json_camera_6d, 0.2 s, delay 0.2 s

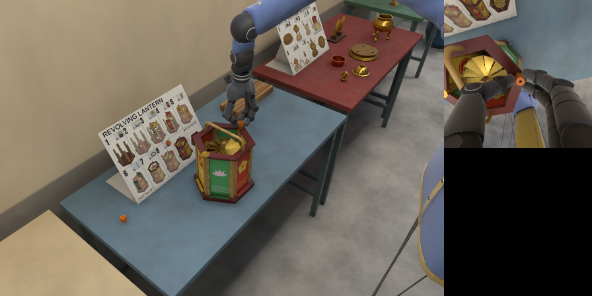R 64 -99 1392, 0 76 65, 83 -37 43, 14, tips 0 -17 175, 15 17 177, -15 21 178. Base. Camera 1078, 0 -76 -65
{"arm": {"position": [0.064, -0.099, 1.392], "rotation": [-0.563, -0.542, 0.624, 0.826, -0.365, 0.428], "gripper": 0.014, "thumb": [0.000, -0.017, 0.175], "index": [0.015, 0.017, 0.177], "middle": [-0.015, 0.021, 0.178]}, "base": [0.000, 0.000, 0.000]}

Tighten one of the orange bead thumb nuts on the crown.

{"arm": {"position": [0.062, -0.099, 1.394], "rotation": [0.192, -0.642, 0.742, 0.981, 0.128, -0.144], "gripper": 0.000, "thumb": [0.000, -0.015, 0.174], "index": [0.015, 0.015, 0.176], "middle": [-0.015, 0.013, 0.176]}, "base": [0.000, 0.000, 0.000]}
